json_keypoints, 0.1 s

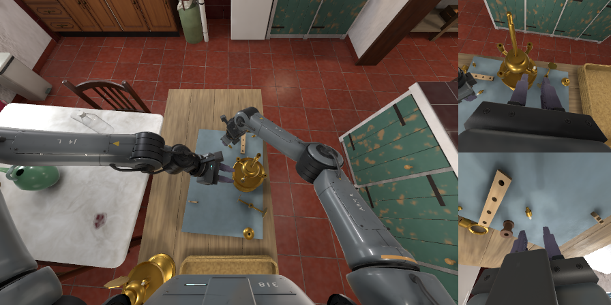R 584 8 90, 18 20 -96, -68 73 2, 35. L 340 -2 303, -6 -70 -71, -100 9 -1, 29. Base. Head 0 69. Camera 216 0 853, 36 0 -93, 0 -100 0
{"right": {"points": [561.7, -15.7, 205.7, 602.4, -12.0, 89.6, 564.8, 28.1, 90.7]}, "left": {"points": [347.3, 82.0, 387.8, 316.1, -0.2, 302.6, 364.5, -4.5, 302.8]}, "base": [0.0, 0.0, 0.000], "head": [-0.001, 1.199]}

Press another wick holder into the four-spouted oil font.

{"right": {"points": [561.1, -26.0, 202.9, 600.2, -25.1, 86.1, 561.4, 14.0, 86.4]}, "left": {"points": [347.1, 82.2, 387.8, 315.9, 0.0, 302.5, 364.3, -4.2, 302.8]}, "head": [0.001, 1.198]}
